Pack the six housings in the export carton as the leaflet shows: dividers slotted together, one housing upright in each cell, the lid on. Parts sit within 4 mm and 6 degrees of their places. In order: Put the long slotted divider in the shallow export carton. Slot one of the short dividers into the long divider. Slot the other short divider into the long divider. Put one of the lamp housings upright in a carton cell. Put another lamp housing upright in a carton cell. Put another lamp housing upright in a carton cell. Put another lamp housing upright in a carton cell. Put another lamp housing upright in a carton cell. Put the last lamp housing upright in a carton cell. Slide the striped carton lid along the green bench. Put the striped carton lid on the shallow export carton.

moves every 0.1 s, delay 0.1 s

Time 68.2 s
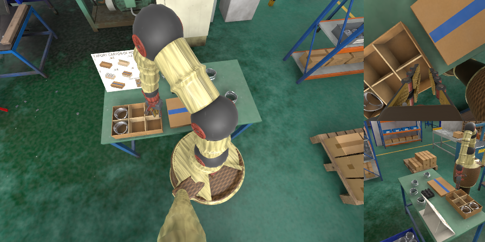C567 R463718360498600499593502463022e493555325

R511501557501499499500
R511501558
R511501558
R512502557
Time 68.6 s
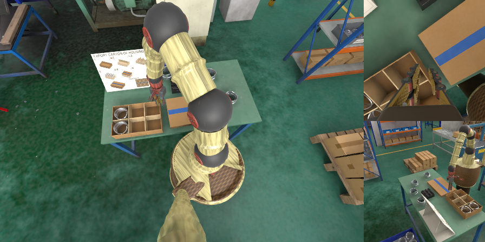C567 R467719383499600499593501464022e496560337

R511501557
R511501556501499500500
R510501557
R511501556
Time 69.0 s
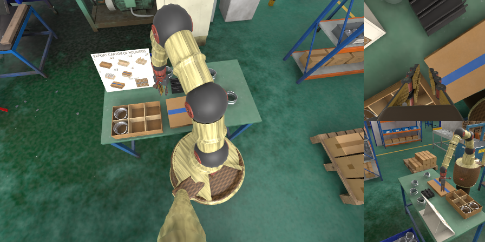C567 R472720405499600499593501464022e499568348

R510501557
R510501556
R510501556501499499500
R511501556
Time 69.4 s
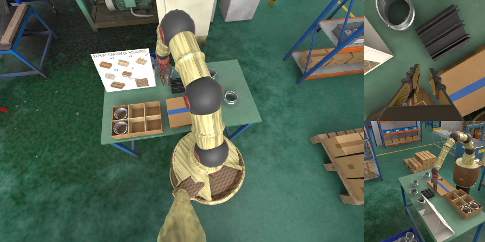C567 R476721428499600499594500465022e502578359

R510501555
R510502555
R509502554
R510505551
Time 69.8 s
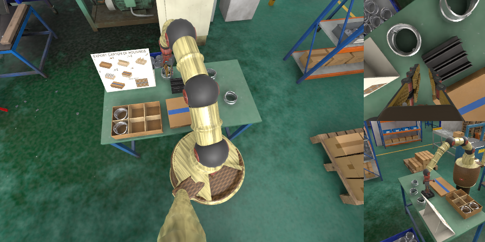C567 R480722451500600499594500465022e504592369

R508509545502499500500
R506514530
R502516515
R500510504
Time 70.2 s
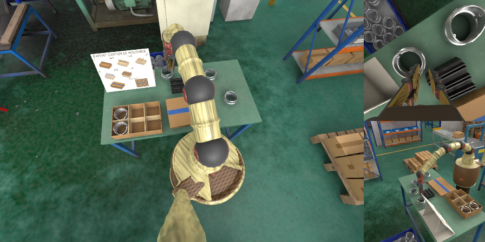C567 R483728464500600499594500466022e506606375

R499502499501500500500
R500497498
hold
hold
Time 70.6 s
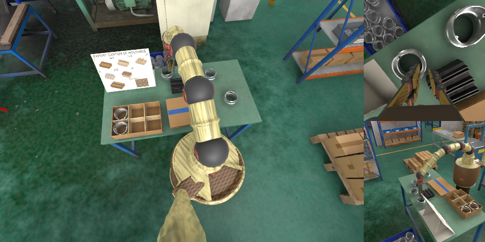C567 R483729465500600500594500466022e506607376

hold
hold
R498498498
R497498497
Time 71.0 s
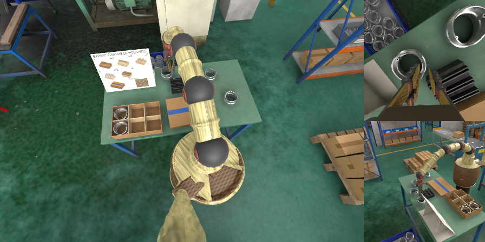C567 R483729465500600500594500466022e506607376

hold
hold
hold
R501504500500499500514
R500510501
